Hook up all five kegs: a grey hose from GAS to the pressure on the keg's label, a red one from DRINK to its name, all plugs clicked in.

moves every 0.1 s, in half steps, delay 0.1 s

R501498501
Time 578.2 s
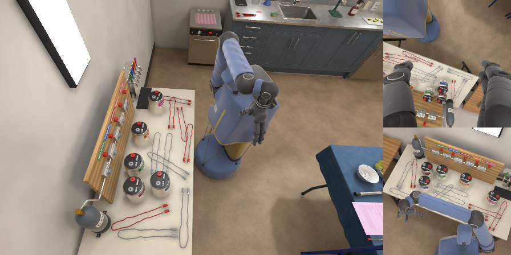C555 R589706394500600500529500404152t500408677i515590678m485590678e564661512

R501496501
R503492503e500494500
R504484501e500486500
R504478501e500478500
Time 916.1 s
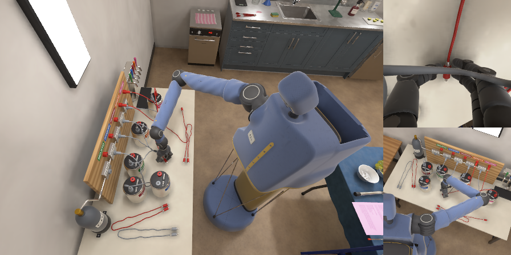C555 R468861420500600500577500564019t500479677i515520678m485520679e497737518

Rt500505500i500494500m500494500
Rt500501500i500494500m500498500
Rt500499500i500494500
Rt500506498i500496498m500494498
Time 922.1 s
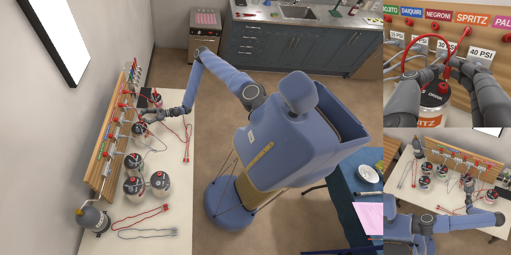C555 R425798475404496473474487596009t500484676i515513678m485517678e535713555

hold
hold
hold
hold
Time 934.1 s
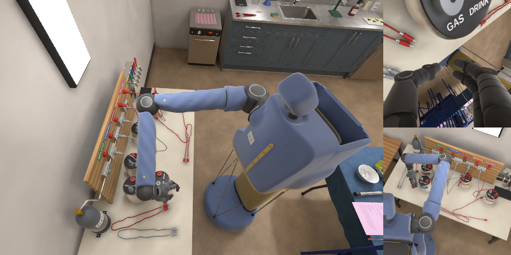C555 R488819339542587527544455578028t500474676i515524678m485524678e459694414

R465580447466432525500e506512460
R468578461463432522500e502508493
R473578478463436519500
R479566493466442516500
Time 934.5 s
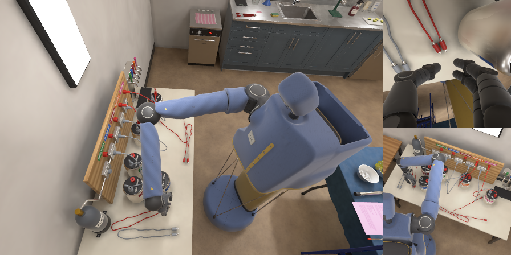C555 R480836327515597520503480598028t500474676i515524678m485524678e461696403

R486552503469452514500
R494536506474466511500
R501516504487484507500
R503504500494496503500
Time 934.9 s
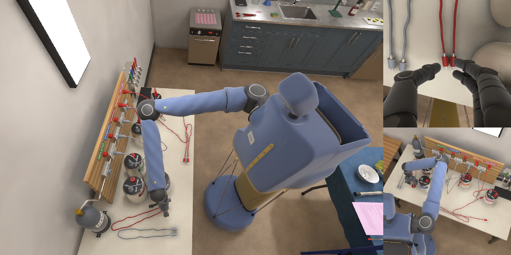C555 R476848326501600502469498595028t500474676i515524678m485524678e459699412

hold
R503498500
hold
hold
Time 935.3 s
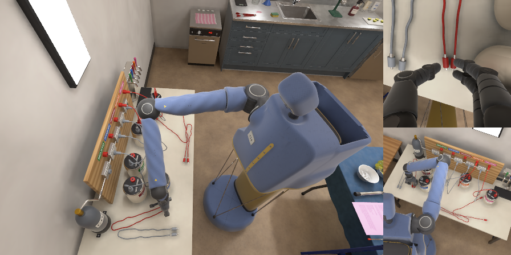C555 R476849326500600500467500594028t500474676i515524678m485524678e459700414

R501498501
hold
hold
hold
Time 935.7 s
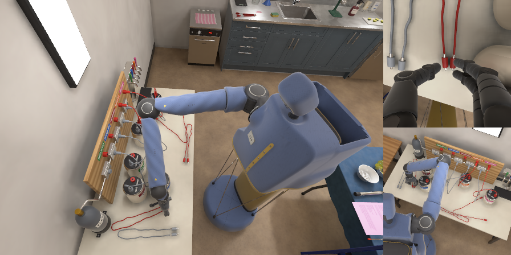C555 R476849327500600499467500594028t500474676i515524678m485524678e459700414

R503512489500492500500
R505524482500484500500
R506530477500480500500
R503528480500482500500
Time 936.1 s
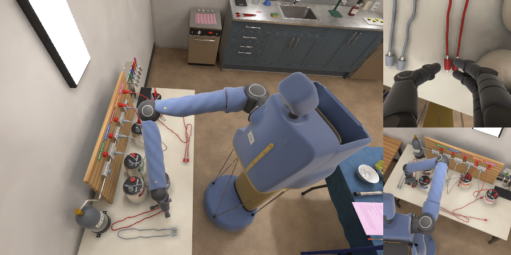C555 R476853324500600499460501592028t500474676i515524678m485524678e459702412

R503528489500488500500
R503526494
R501522501
R500518506e501526510
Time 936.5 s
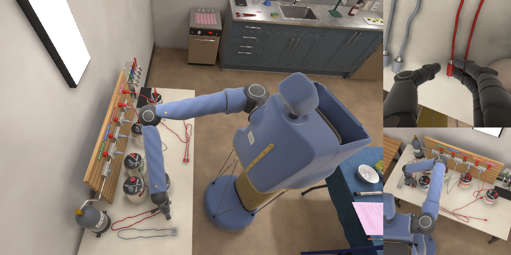C555 R476859322501600500453501588028t500474676i515524678m485524678e460705408

R499510504e501524510
Re500512508
Ri500502501m500500501
hold
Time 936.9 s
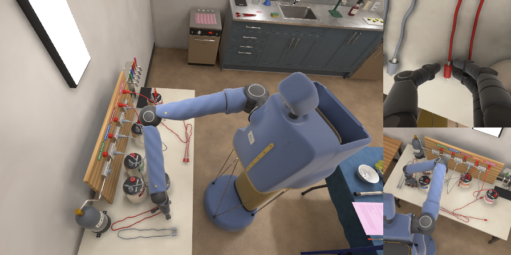C555 R476861323500600500454501589027t500474676i515522677m485524678e461709409

Rt500504501i500498501m500497501
Rt500504500i500496500m500495500
R501502499t500505500i500496500m500495500
Rt500506500i500495500m500494500
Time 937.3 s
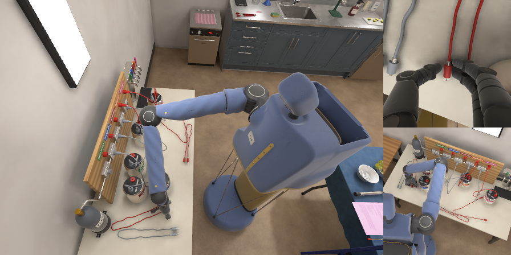C555 R476860323500600500454500589023t500477677i515521678m485522678e461709409

Ri500495500m500495500
Rt500505500m500495500
Rt500501500i500495500m500499500
Ri500495500
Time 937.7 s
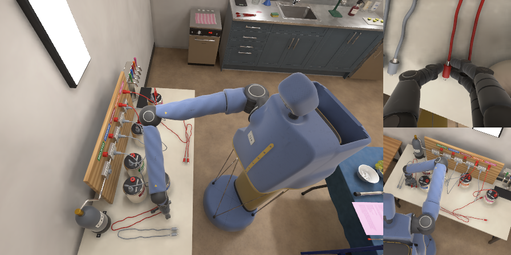C555 R476860323501600499453501588014t500481677i515516678m485518679e461709409

Rt500506498i500497499m500495499
Rt500516494i500491496m500488496
Rt500525488i500484492m500481492
Rt500527487i500481491m500479491
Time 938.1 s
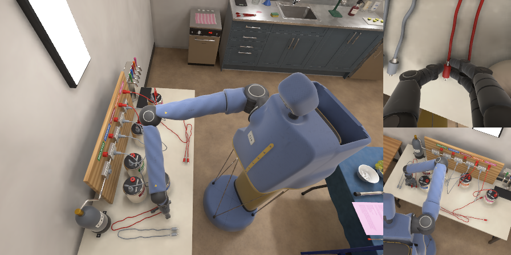C555 R476861323500600499453501589011t500483677i515514678m485517678e460709409

hold
R504504499
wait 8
R504502499
R504500499
R504496499
R504486499
R501470499
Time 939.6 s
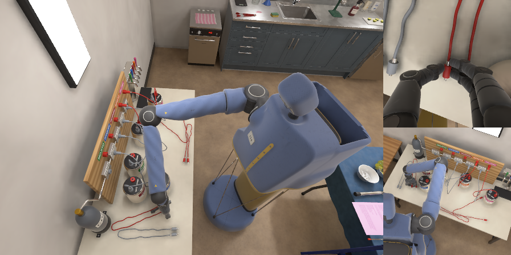C555 R476861323500600500453500588009t500483676i515514678m485517678e461709409

R501452499
R501444499
R501460499
hold
